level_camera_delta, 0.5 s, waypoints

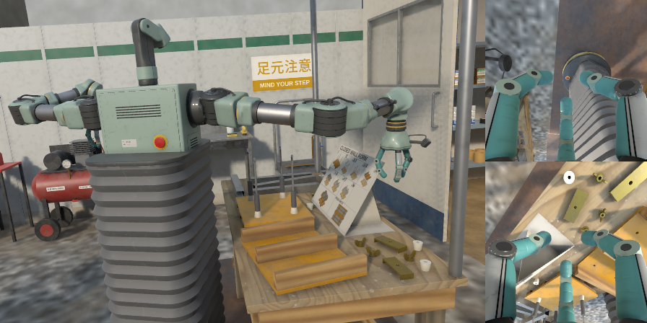R 474 328 1177, 0 100 5, -93 2 -36, 46, tips 0 -31 147, 27 15 147, -27 16 147. L -651 222 1631, 0 100 0, 72 0 69, 41, tips 0 28 146, 25 -14 147, -25 -14 147. Base. Camera 537, -1 21 98, 100 7 0

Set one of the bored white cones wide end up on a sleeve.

R546691456503560480501t500500500i500500500m500500500 L500500500500500500501t500500500i501500500m500500500 B500500500
